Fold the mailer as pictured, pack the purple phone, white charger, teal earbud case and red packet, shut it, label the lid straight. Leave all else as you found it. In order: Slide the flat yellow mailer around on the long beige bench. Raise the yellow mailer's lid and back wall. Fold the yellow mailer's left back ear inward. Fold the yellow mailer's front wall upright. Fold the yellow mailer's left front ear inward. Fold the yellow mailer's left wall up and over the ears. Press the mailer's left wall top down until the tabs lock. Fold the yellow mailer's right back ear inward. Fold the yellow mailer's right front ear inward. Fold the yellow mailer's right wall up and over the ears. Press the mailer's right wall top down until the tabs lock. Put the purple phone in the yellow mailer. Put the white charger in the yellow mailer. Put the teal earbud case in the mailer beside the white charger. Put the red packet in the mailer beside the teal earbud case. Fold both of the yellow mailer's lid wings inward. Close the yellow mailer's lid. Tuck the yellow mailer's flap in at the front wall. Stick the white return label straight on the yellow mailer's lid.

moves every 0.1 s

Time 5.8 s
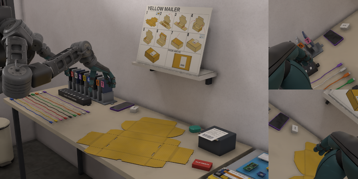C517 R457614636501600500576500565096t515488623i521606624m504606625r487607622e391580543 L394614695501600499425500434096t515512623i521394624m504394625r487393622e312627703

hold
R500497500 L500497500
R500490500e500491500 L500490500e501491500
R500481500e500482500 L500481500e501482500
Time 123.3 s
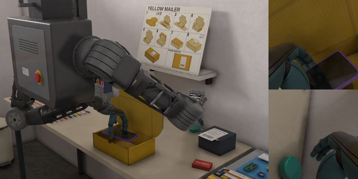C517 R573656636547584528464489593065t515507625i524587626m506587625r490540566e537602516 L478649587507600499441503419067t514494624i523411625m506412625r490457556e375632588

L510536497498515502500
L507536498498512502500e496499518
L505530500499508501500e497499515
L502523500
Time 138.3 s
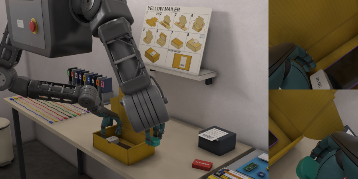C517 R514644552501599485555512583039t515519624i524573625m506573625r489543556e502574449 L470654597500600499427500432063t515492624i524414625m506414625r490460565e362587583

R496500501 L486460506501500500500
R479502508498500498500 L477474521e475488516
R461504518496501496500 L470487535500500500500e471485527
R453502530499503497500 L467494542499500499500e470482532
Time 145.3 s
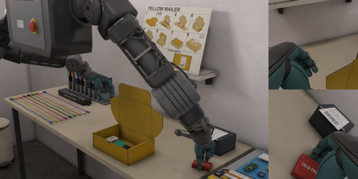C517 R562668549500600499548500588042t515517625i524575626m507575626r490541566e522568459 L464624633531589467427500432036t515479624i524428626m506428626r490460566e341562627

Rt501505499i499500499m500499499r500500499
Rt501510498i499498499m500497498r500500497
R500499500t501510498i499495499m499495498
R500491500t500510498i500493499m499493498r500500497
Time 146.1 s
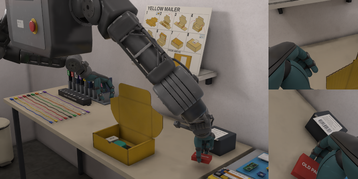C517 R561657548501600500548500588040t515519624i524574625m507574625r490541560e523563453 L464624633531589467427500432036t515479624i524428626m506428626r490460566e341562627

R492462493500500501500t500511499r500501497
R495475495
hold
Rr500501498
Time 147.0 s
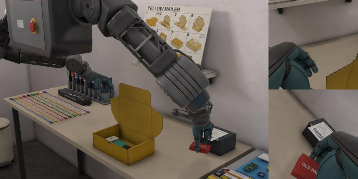C517 R559647546500600500548500588040t515519625i524574625m507574625r490543556e524556447 L464624633531589467427500432036t515479624i524428626m506428626r490460566e341562627

R502500500
hold
hold
hold
R479498506500501500500
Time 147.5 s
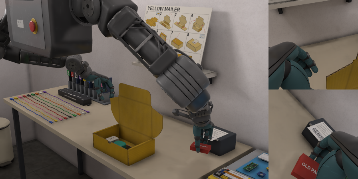C517 R559647546500600500548500588040t515519625i524574625m507574625r490543556e524556447 L464624633531589467427500432036t515479624i524428626m506428626r490460566e341562627

R458495512500503500500
R443494516500504500500
R444494514500505500500
R446496511500506500500
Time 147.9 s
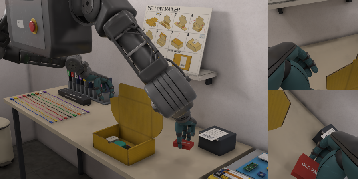C517 R541645551500600500552500585040t515519625i524574625m507574625r490543556e516563446 L464624633531589467427500432036t515479624i524428626m506428626r490460566e341562627

R445498507500507500500e468520498
R444500503500507500500
R445501501500508500500
R447503504500508500500
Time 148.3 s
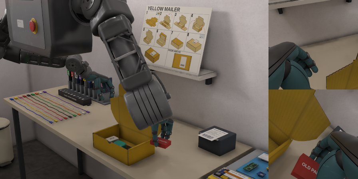C517 R519645553500600500561500579040t515519625i524574625m507574625r490543556e501571445 L464624633531589467427500432036t515479624i524428626m506428626r490460566e341562627

R450503511500508500500
R455502523500507500500
R461501531500507500500
R466503536500506500500e467526535
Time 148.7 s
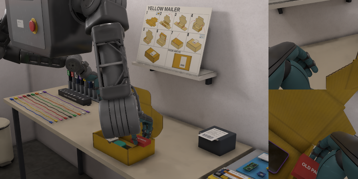C517 R501646561500600500569500572040t515519625i524574625m507574625r490543556e484581452 L464624633531589467427500432036t515479624i524428626m506428626r490460566e341562627

R471507536500505500500e473523537
R482518529500504500500e482517532
R492528520
R500534510
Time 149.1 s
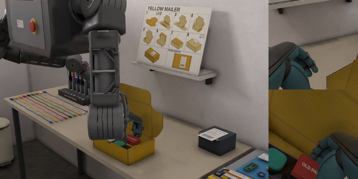C517 R493652573500600500573500568040t515519625i524574625m507574625r490543556e476588465 L464624633531589467427500432036t515479624i524428626m506428626r490460566e341562627

R502533505
R502527502
R501519501t501509499i499496500m500496499
R500511500t500503500i500499500m500499500
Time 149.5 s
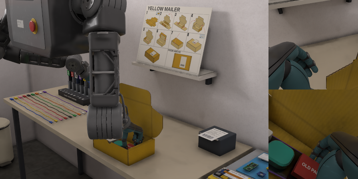C517 R493663574500600500573500568040t515519625i524574625m507574625r490543556e475590469 L464624633531589467427500432036t515479624i524428626m506428626r490460566e341562627

Rt500499500i500501500m500501500
Rt500497500i500503500m500503500
Rt500495500i500505500m500505500
Rt500493500i500507500m500507500r500499504
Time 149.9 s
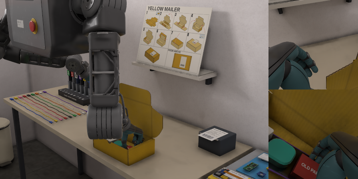C517 R493664574500600500573500568047t515515625i524577625m507577625r490543556e475590469 L464624633531589467427500432036t515479624i524428626m506428626r490460566e341562627

Rt500495500i500505500r500499505
Rt500498500r500500506
Rr500499506
hold
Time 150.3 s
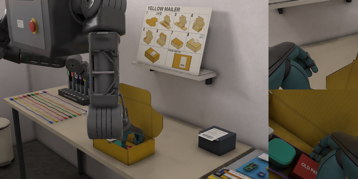C517 R493664574500600500573500568056t514511625i524582625m507583625r490541563e475590469 L464624633531589467427500432036t515479624i524428626m506428626r490460566e341562627

Rr500499503
hold
Rt501500500
hold
R499490499
R497472497
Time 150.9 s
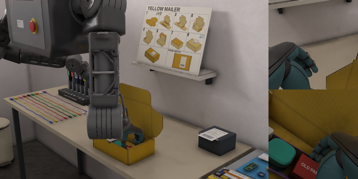C517 R493664574500600500573500568056t515511625i524582625m507583625r490540566e475590468 L464624633531589467427500432036t515479624i524428626m506428626r490460566e341562627

R498458493e503494485
R501455488e506492482
R512465480e512490477
R526480471500501500500e519485472
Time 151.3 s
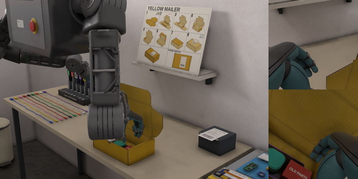C517 R494647570500600500573500568056t515511625i524582625m507583625r490540566e477587461 L464624633531589467427500432036t515479624i524428626m506428626r490460566e341562627

R537491466
R540494466501501501500
R536494471504501504500t500510500i500495500m499490500
R532492477506500506500
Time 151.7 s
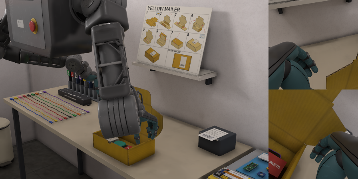C517 R508644556498600502574500567053t515513625i524581625m507580625r490540566e487578448 L464624633531589467427500432036t515479624i524428626m506428626r490460566e341562627

R527489484509500509500t500504500i500495500m500495500
R522486491511500511500t500503500i500495500m500497500
R518484494513501513500i500495500
R516483496514500513500t500503499i500499500
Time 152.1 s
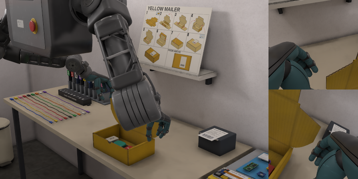C517 R517639552484597517574501567039t515520625i524574625m506573625r490540566e498567439 L464624633531589467427500432036t515479624i524428626m506428626r490460566e341562627

R517482501513500513500t500510498i500496500m500495499r500500498
R519481507511500511500t500501500i500499500m501500500r500500501
R521477518508501507500m500501500r500500501
R522474529505500504500
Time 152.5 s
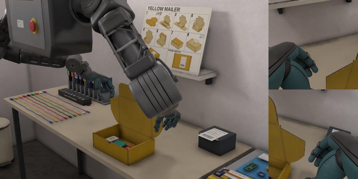C517 R524630555471590532574501567033t515523624i524572625m507571625r490540566e508559437 L464624633531589467427500432036t515479624i524428626m506428626r490460566e341562627

R513480535t500504500i500495500m500495500e518513523 L505503495t500495500i500506500m500506500
R497494534500498500500i500495500m500495500 L516507485
R481504528t500505500i500495500m500495500 L522508477500499500500t500495500i500506500m500506500
R477504522t500501500i500499500m500499500 L522505475t500496500
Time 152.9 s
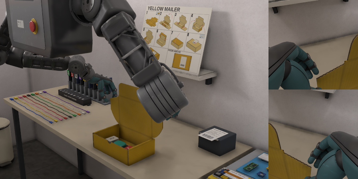C517 R524626568469589532573501569025t515527624i524567625m506567625r490540566e511567446 L469626627531589467427500431025t515474624i524434626m506434626r490460566e345569622

R484501516t500507498i499496499m500496499r500500499 L516501483t500498499m500502499
R492500508t500502500i500497500m500498500r500499500 L509500492t500492498i500505499m500505498r500500499
Rt500506499i500497500m500497499r500500499 Lt500498500i500502500m500502500r500500501
Rt501511497i500495499m500495498r500500497 Lt500495499i500503499m500503499r500500499
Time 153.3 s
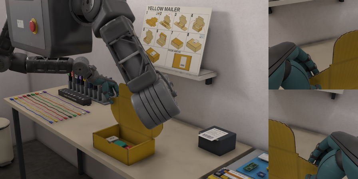C517 R520627573469589532573500569018t515531624i524564625m506564625r490540566e508571449 L473627623531589467428500431015t515468623i524438625m506438624r490460565e349574618

Rt500502500i500496500m500496500r500500501 Lt500499501i500504500m500503501r500500501
Rt499499501 Lm500504501
Rt499497502i500498501m500498502r500500502 Lt500499501i500504501m500503501
Rt500501501i500496500m500496501 Lt500497500i500504500m500505500
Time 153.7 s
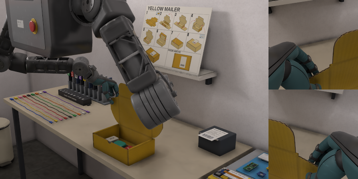C517 R520627572469589532573500569011t515534624i524560625m506560625r490540566e508571449 L473627623532589467428500431011t515467624i524442626m506442626r490460566e349574619

Rt500503500i500495500m500495500 Lt500496500i500505500m500506500
Rt500504500i500495500m500494500 Lt500496500i500506500m500505500
Rt500504500i500495500m500494500 Lt499496500i500505500m500504500
Ri500494500m500500499 Lt500499500i500503499m500501499
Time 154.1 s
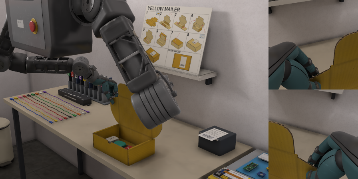C517 R520626572469589532573500569001t515538624i524555626m506554626r490540566e508571449 L473627623532589467428500431001t515464625i524448626m506447626r490460566e349574619

Rt500501500i500499499m500499499 Lt501490497i499505498m500505497r500500498
Rt501510496i498495497m499494497r500500499 Lt502479491i497509495m499510494r500500497
Rt502521491i497490495m499488495r500500497 Lt503473487i496512494m499513493r500500497
Rt503527488i497486494m499486493 Lt503474488r500500497
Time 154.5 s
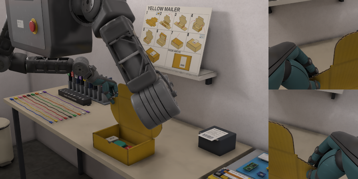C517 R520627572469589532573500569000t515540624i523553625m506553625r490540565e508571449 L473627623532589467428500431000t515461624i523449625m506448625r490460564e349574618

R499501500500504500500t503525488r500500497 L499500500500497500500i497513495m499513493r500500497
R497501498500511500500r500500497 L498501498500490500500i498513494r500500497
R495501497500517500500t502526488 L496501495500484500500r500500497
R493502496500520500500m496487493r500500497 L495502494500482500500e502513454
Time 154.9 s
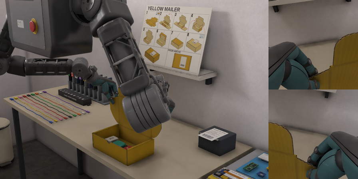C517 R519627572473589536581500559000t516540624i525552625m509552625r490540561e501575449 L473627623535589471436500423000t515461624i522450625m508449625r490459560e348577610

R494502497500521500500 L496502493500482500500i498512495m497513493r500499497
R493502497500521500500t503526488i496489496r500501497 L497502493500481500500
R492502497500521501500e454514510 L497502491500480500500
R491502498500521501500i497490496m496485492r500501498 L498502490500480500500i497511495m496514492r500499499
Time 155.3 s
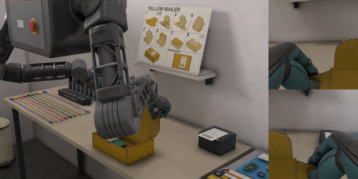C517 R518627571485589542594500534000t515540624i523551625m509553625r490541558e482581452 L471627621542589481458501409000t515461624i523450625m509448625r490459557e350580590

R490502499500520500500 L499502489499480500500e515505452
R488503499500520500500 L499503487499480500500e515503462
R486503500500520500500t507525488i497492495m500483490r500501499 L500503484499480500500e514502470
R484503501501520501500e459504520 L502503481499480499500t507475489m498516491r500499499e514501475
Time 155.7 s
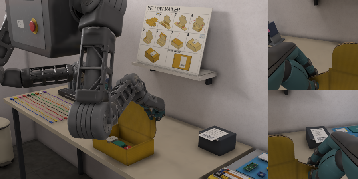C517 R515627570496589545599500511000t512540623i524550625m504554626r490541557e465584458 L470627619545589492481501402000t513461623i522450625m506447625r490458556e355581574

R479504504504517501500e474502513 L505504477499483496500e509501483
R475505507507511501500t507524489i497487495m500485492r500501499e485499504 L507505473499489493500e501499493
R473509504508507500500t505524489i497484494e485494496 L504509471499494491500t503475489i498515493m497513493e493496502
R473513497508505500500t502524489i496481492m499488493e482490491 L496514472499496492500e486494507
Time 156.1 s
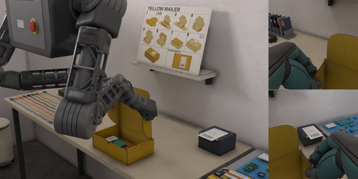C517 R508628571507586551599499488000t521540624i524557627m509551625r490543555e456584460 L471627612552585503503502400000t521461624i523443627m508450624r490457555e355581570

R473518491508504501500t498525488i496482493m496488494 L490519472499497492500t498475488m497512493e484492505
R473523489507503502500 L490523472498497492500e487492498
R477526487507504501500 L490527473498497492500e490492493
R479528489508504501500 L491528476498497492500
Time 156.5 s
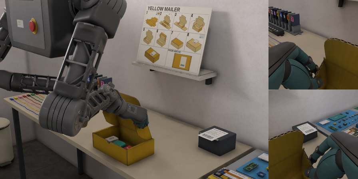C517 R501633566514580559598498479000t521541623i524560627m502548623r490543555e449579455 L464633605560579510513502401000t522460623i527441627m506451624r490457555e350577569

R484525490508503501500 L491525482498498493500
R491519492504502502500 L493519489498499496500
R496512495501501502500 L496512494
R498507498 L499507496
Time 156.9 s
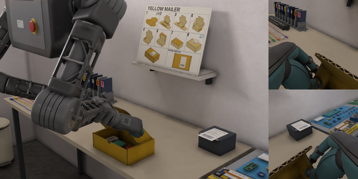C517 R497640562518575563596499474000t520540623i525558627m502549624r490543555e446576453 L461640602565575514518502402000t522460623i528442627m506450624r490457555e348575568

hold
hold
Ri496482493m503490493
Lt498481492i494514495m499509495
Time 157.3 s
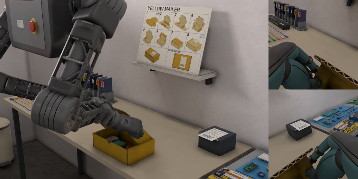C517 R497640562518575563596499473000t520540623i525558627m502549624r490543555e446576453 L460640602565575513518502402000t521461623i528442627m506450625r490457555e348575568

Lt499493498i498505499m500503499
Lt500501500i500499500m500499500
Lt500503500i501497500m500497500
Rt499525488i495483493m500487492 Lt499505500i501496499m500495500
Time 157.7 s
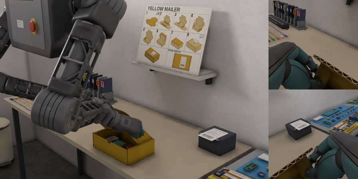C517 R497641561518576563596499473000t521540623i525557627m505550624r490543555e446576453 L460640601565575512517501401003t522462624i528439627m506449625r490457555e348575568

Lt496516500i499485499m500483500r500502504
Lt495512501i498487498m500484501r500503506
Lt495507501i496492498r500503507
Ri498485494 Li497501499r500501506
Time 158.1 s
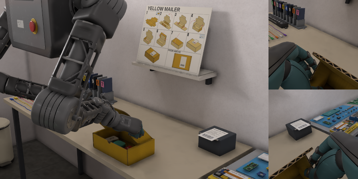C517 R497640562518576563596499474000t521540623i523557626m505550624r490543555e446576453 L461641601565575511516500401031t517475624i526426625m507432625r490460561e348575568

Lt498500500i498504500r500500504
L498499499t499505500i499499501m500494500
L491492493t499517500i500485500m500482500r500500501
L482485488t500528500i500474500m500476500r500500501
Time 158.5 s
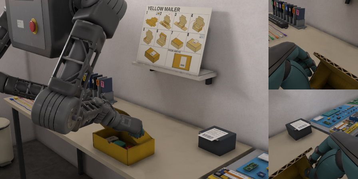C517 R497640561518576563596499474000t521540623i524557626m505550624r490543555e446576453 L460640600565575511516500401043t515481625i524424626m507424626r490460565e346574568

L474484495t500531498i500471498m500471499
L470488508t500520498i500481498m500479499
L471493520499502501500t500510498
L476497523498505503500
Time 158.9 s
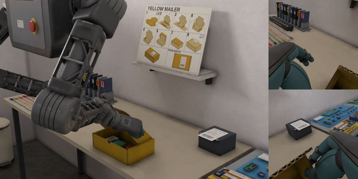C517 R497640561518576563596499474000t521540623i524557626m505550624r490543555e446576453 L450635600565576511516500401096t515511623i524395624m507396625r490460566e337566571

L488499522496509505500e484492533
L499499518494513507500e491498539
L508499515493515509500e497504545
L510499513493516509500
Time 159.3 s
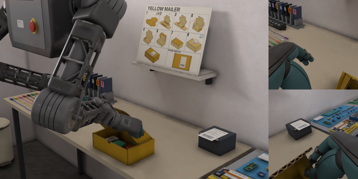C517 R497640561518576563596499474000t521540623i524557626m505550624r490543555e446576453 L447635608558581494500493400096t515512623i524394624m507394625r490460566e332564586

L510500513493517510500
Rt500526488i497486495 L510501513492517510500
L511500514492517510500
L511501513492517510500
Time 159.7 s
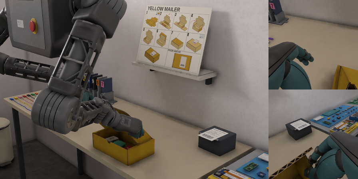C517 R497640561518576563596499474000t521540623i524557627m505550624r490543555e446576453 L450635612543587474478482404096t515512623i524394624m507394625r490460566e336566607

L510501513492517510500
L510501512492516510500
L511501512492516509500
L511501512492516509500
